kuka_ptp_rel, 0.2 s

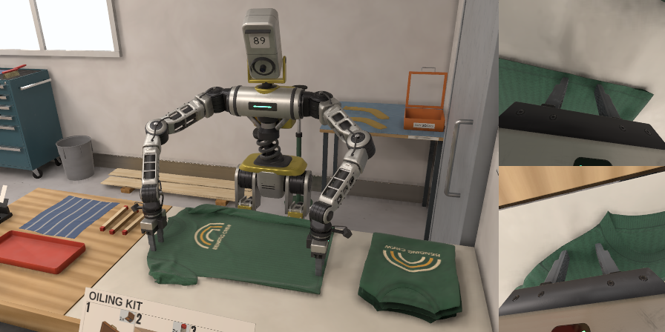R joints 74 36 -108 59 -87 60 -67, 528 -299 815, 0 0 -100, -100 -3 0, 50. L joints 75 40 -109 65 -89 59 118, 511 308 815, 0 0 -100, 100 3 0, 50. Torso joints 487. Base. Camera 1728 499 1729, -86 -30 -40, -31 95 -4

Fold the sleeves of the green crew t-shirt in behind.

R: PTP_REL {A1 -0.43, A2 -0.38, A3 0.09, A4 -0.82, A5 0.14, A6 -0.21, A7 -0.43}
R: GRIP(42.9)
L: PTP_REL {A1 -0.19, A2 -0.22, A3 0.03, A4 -0.41, A5 0.06, A6 -0.08, A7 -0.15}
L: GRIP(43.3)
